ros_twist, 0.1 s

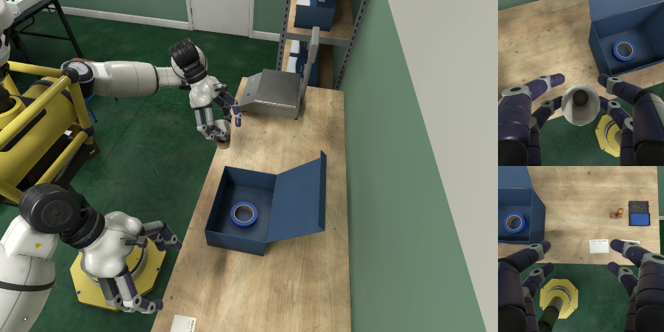R 646 -298 269, 45 2 -89, 6 -100 0, 132, tips 29 -79 234, 29 79 235, -29 79 235, -29 -79 235. L 667 337 222, 48 -15 -87, -30 -96 1, 72, tips 29 49 234, 29 -49 234, -29 -49 234, -29 49 235. Camera 916 -504 1061, -10 62 -78, 98 21 4

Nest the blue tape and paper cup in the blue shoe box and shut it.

right_twist: {linear: {x: 0.003, y: 0.000, z: -0.003}, angular: {x: 0.00, y: -0.02, z: -0.02}}
right_gripper: {position: 0.132}
right_thumb: {thumb_x: 0.000, thumb_y: 0.000, thumb_z: 0.000}
right_index: {index_x: 0.000, index_y: 0.000, index_z: 0.000}
right_middle: {middle_x: 0.000, middle_y: 0.000, middle_z: 0.000}
right_ring: {ring_x: 0.000, ring_y: 0.000, ring_z: 0.000}
left_twist: {linear: {x: 0.111, y: -0.185, z: 0.077}, angular: {x: 0.01, y: 0.08, z: 0.16}}
left_gripper: {position: 0.073}
left_thumb: {thumb_x: 0.000, thumb_y: 0.000, thumb_z: 0.000}
left_index: {index_x: 0.000, index_y: 0.000, index_z: 0.000}
left_middle: {middle_x: 0.000, middle_y: 0.000, middle_z: 0.000}
left_ring: {ring_x: 0.000, ring_y: 0.000, ring_z: 0.000}
